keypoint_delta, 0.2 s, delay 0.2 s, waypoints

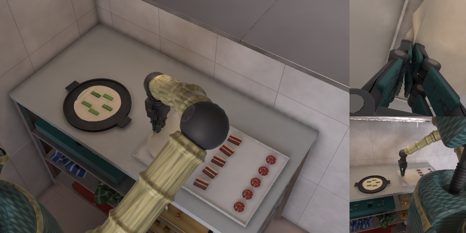R -77 1260 958, 0 100 -1, 84 0 -54, 4. Camera 1340, -1 78 62, 100 1 0

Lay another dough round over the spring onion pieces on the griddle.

R451431531496500503503500498
